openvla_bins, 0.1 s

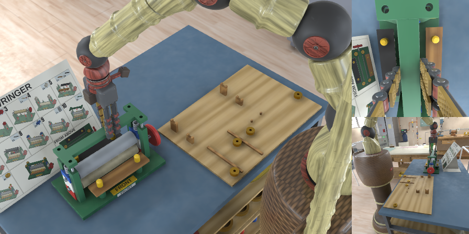R -197 27 1451, 5 70 72, 66 52 -55, 31. Base. Camera 2110, -4 -70 -71

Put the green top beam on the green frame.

129 131 131 128 128 128 42 128 128 128
